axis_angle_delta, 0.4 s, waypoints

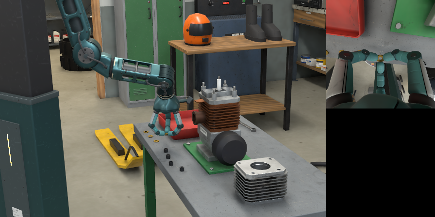R 338 -214 45, -2 1 -100, -88 -48 2, 15, tips 0 -16 136, 13 8 136, -14 8 137. Base. Camera -1030 -1163 664, 78 55 -30, 57 -82 -3

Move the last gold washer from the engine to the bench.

position: 0.0 0.9 -4.4; rotation: -0.20 -0.49 0.85 3.2; gripper: 0.0; thumb: 0.0 0.1 0.0; index: -0.4 -0.2 -0.3; middle: 0.4 -0.2 -0.2
base: 0.0 0.0 0.0
